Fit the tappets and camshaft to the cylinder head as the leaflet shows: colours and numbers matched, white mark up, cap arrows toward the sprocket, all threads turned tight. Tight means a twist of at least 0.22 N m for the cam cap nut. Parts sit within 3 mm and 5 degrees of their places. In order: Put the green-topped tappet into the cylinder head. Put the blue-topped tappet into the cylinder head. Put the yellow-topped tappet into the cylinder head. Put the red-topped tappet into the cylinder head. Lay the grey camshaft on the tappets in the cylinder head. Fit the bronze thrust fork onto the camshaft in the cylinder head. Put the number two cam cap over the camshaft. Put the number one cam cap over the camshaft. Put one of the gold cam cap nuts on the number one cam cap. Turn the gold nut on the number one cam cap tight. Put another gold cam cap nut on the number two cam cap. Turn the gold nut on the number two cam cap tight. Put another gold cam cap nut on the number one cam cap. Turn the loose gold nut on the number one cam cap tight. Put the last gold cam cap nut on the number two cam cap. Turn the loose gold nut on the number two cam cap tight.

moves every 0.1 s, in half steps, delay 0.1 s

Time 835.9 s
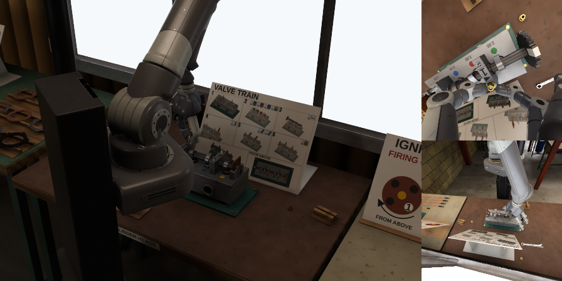C531 R479732643505599491452511587009t500482658i530624657m500514660r470625657e495586590

R500500500500500500500t500499500m500495500
R500500500500504500500m500495500
R499500502500506500500m500495500
R500500500500510500500t500502499i500499501m500499499r500499501
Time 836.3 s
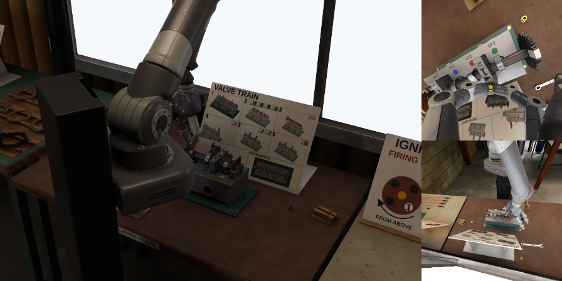C531 R479732643505599491455510589006t500481658i530624657m500511660r470625657e495586590

R501500498500520500500t500504498i500496504m500498497r500495504
R503502499500554500500i500494505r500493506
R503500499500592500500t500505499i500492506m500495498r500493506e498500499
R503500499500608500500t500505499i500492506m500494498r500492506
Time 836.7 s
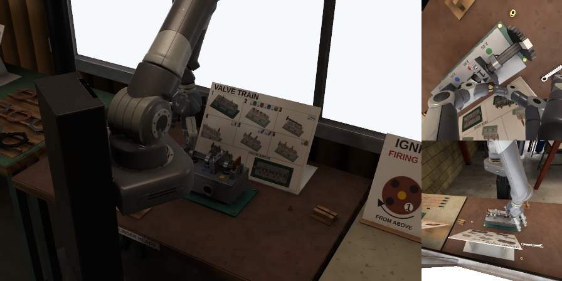C531 R479732643501599489494511599006t500483658i530618662m500512659r470619662e494586590

R504500498500610500500t500505498i500492506m500493497r500492506
R504502498501610498500i500492505m500492496r500492505
R504502498501612498500t500505497i500492505m500491496r500492505
R502502497500610500500t500506497i500492505r500492505
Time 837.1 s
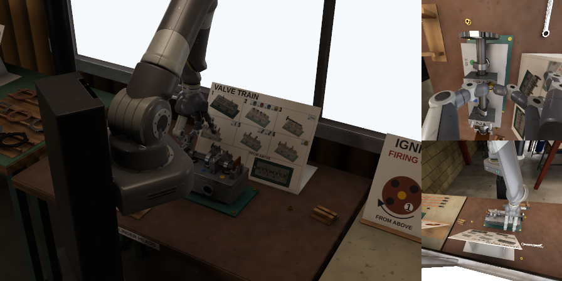C531 R480732643493599493571510570006t500483658i530609669m500512660r470609669e491584589

R502502497500610500500i500492505r500492505
R502502494500610500500i500492505r500492505
R501502496500602500500i500492504r500494503e477484494
R501502496500564500500
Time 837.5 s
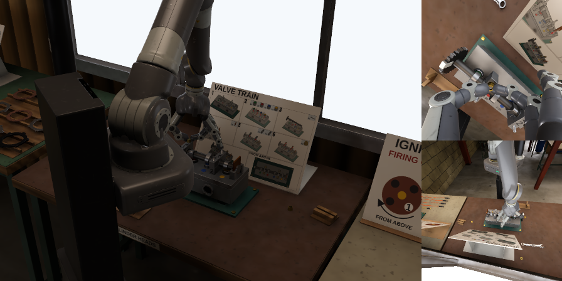C531 R480732642490599500599510495006t500483658i530599674m500512660r470600674e486580588

hold
Ri500497501m500491495r500497501
hold
R500500500500500500500
hold
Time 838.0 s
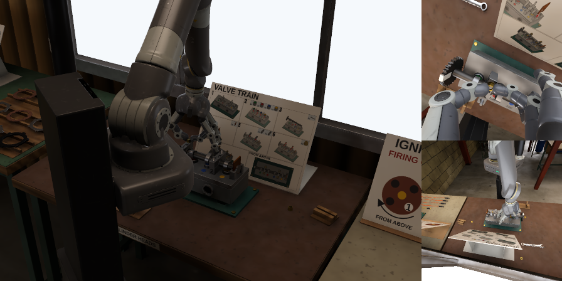C531 R480732642490599502598511485006t500483658i530595676m500512660r470596676e485580587

hold
hold
R501500498500500500500t500505497m500492496r500499500
R499502497500494500500t500502499m500497499
R498502499500454500500t500499500m500501500r500501500
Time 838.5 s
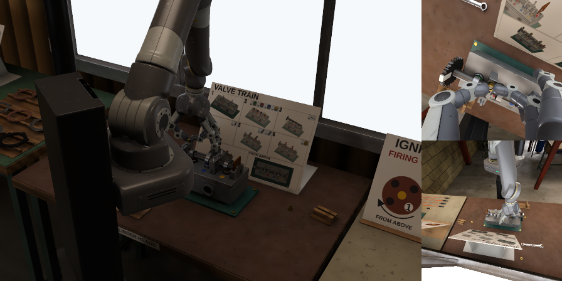C531 R480732642490599502598511485006t500483658i530595676m500512660r470595676e486580587

R497502501500412500500t500498500m500502500r500501500
R497502501500392500500t500496500m500503500
R498500503500388500500t500495500m500504500
R498500503498388499500t500497500
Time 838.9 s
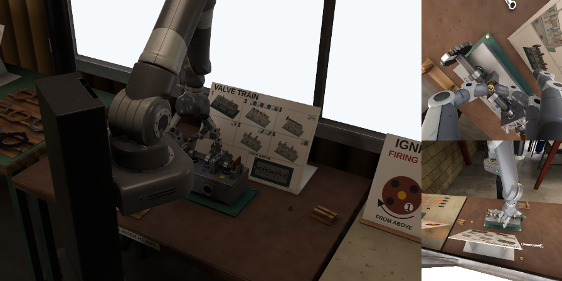C531 R480732642491599495587510549011t500481658i530594676m500515660r470596676e491583588

R499500502498388499500t500499500
R497500501500388500500i500513493m500502500r500513493
R497500501500388500500t500501500i500520489r500519489
R498500499500388500500r500522486
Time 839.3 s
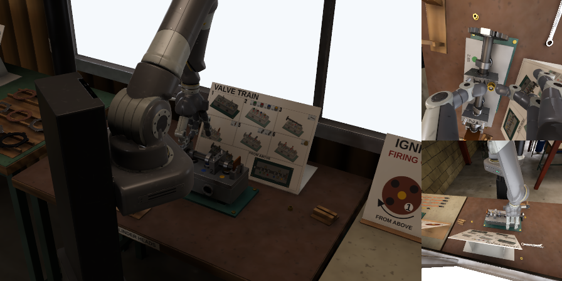C531 R479732642498599490519510598015t500479658i530601673m500517660r470602673e494586589

R498500499498396499500i500514491r500516489e512506501
R498500499498436499500i500512491r500510492
Rr500506495
Ri500506495
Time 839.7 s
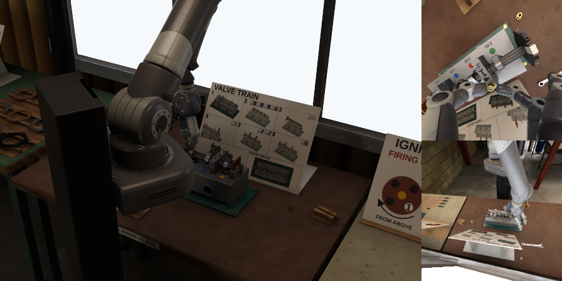C531 R479732642504599490459511591015t500479658i530620661m500518660r470622660e496587589

Rr500502498
R500500500500498500500t500504500i500502498m500496500
R500500500500488500500t500505500m500495500
R499500502500478500500t500505500m500495500
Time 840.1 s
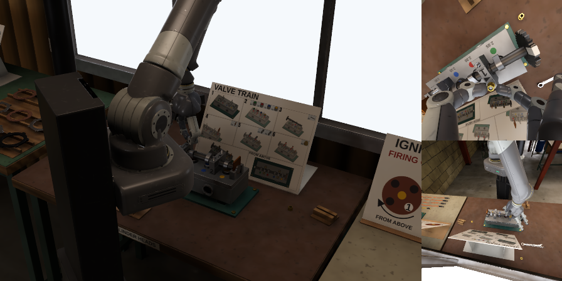C531 R479732643505599490456511589010t500482658i530624657m500516660r470624657e495587589

Rt500499500m500495500
R499500502500500500500m500495500
R499500502500506500500t500500499m500499499
R500500500500506500500t500503498i500498502m500498498r500498502
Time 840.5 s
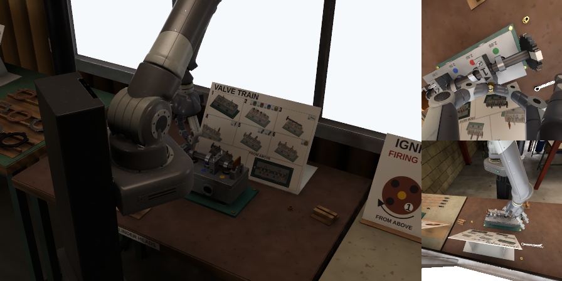C531 R479732643505599491452511587007t500481658i530625657m500511660r470624657e495587590

R501500498500508500500t500505498i500493506m500497498r500493506
R501500498500518500500i500493506
R503500499500556500500i500492506m500496498r500492506
R503500499500594500500t500504498i500492506m500495497r500492506
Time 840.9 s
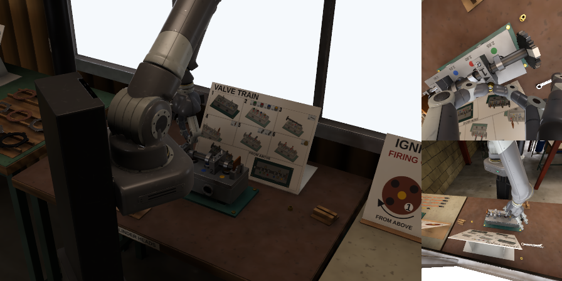C531 R479732643504599490464511593006t500483658i530619662m500512660r470618662e495587590

R504502501500610500500t500505498i500492506m500494497r500492506
R503502499502612501500i500492505m500493497r500492505
R504500498503612499500t500506497i500492505m500492496r500492505
R504500498500610500500i500492505m500491496r500492505
